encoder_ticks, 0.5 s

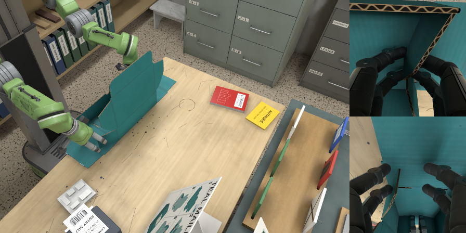R joints 10 -3 55 53 69 -129 -135, 547 -179 38, 9 37 -92, -100 6 -7, 46, tips 19 -31 147, 18 31 147, -18 31 146, -18 -32 147. L joints -11 -7 57 55 42 -124 -39, 535 112 19, 10 0 -99, 6 100 1, 0, tips 18 5 146, 18 -8 146, -18 -5 145, -18 10 147. Torso joints 741. Base. Camera 1109 -556 934, -32 55 -77, 85 52 1
2157,2016,2674,2652,2832,586,508,46,19,-31,147,18,31,147,-18,31,146,-18,-32,147,1919,1972,2702,2671,2525,636,1603,0,18,5,146,18,-8,146,-18,-5,145,-18,10,147,741,0,0,2048

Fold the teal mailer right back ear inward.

2069,1896,2711,2760,2792,639,553,46,19,-32,147,18,31,147,-18,31,147,-18,-29,146,1918,1967,2684,2681,2510,666,1588,0,18,-9,140,18,13,137,-18,11,137,-18,-11,137,740,0,0,2048
